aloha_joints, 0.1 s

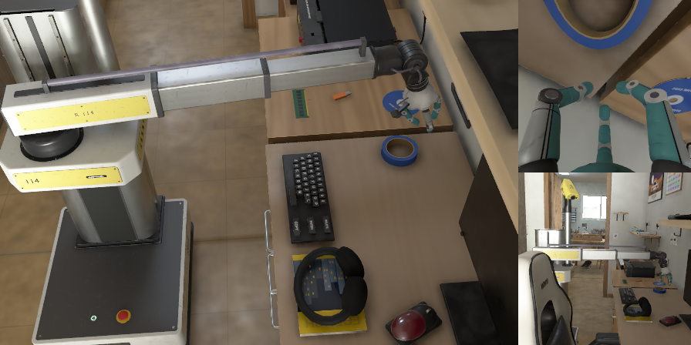R joints -96 249 247 -1 -71 -87, -45 1011 52, -1 32 -95, -100 -5 0, 40, tips 0 -28 146, 24 14 147, -24 14 147. Torso joints 556. Camera 1129 535 1204, -66 -1 -75, 5 100 -5
[-1.669, 0.249, 0.247, -0.020, -1.246, -1.518, 0.28, 0.000, -0.028, 0.146, 0.024, 0.014, 0.147, -0.024, 0.014, 0.147, 0.556]

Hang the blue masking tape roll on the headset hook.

[-1.664, 0.231, 0.229, -0.021, -1.247, -1.514, 0.28, 0.000, -0.028, 0.146, 0.024, 0.014, 0.147, -0.024, 0.014, 0.147, 0.556]
